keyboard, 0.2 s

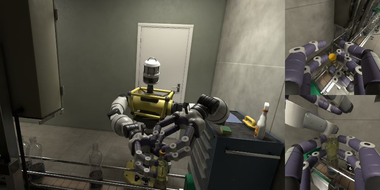R 103 462 571, 44 2 -90, -90 0 -44, 35, tips 30 -32 233, 29 29 233, -29 30 233, -29 -34 233. L 102 366 559, -72 44 -53, -59 0 81, 42, tips 29 34 235, 29 -34 235, -29 -26 231, -29 27 231. Camera 632, 1 25 97, 100 -6 0

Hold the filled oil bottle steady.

R> x15 L> d1 q10 x1 middle 0 -3 1 ring 0 3 1
